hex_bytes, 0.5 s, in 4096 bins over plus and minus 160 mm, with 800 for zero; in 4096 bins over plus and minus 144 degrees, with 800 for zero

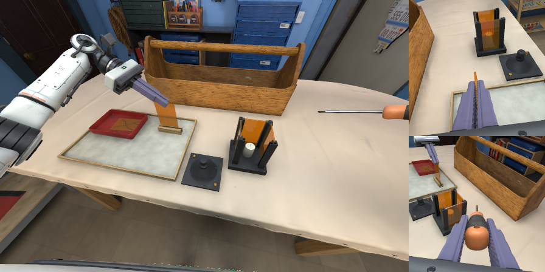R 371 138 184, -54 50 68, 78 0 62, 33. L -139 264 417, 80 58 -17, -21 0 -98, 3. Base. Camera 416, 0 72 69, 100 0 0

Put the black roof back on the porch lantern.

800800800800800800FFACFB93A8EE7FF7E8801FFF800800800
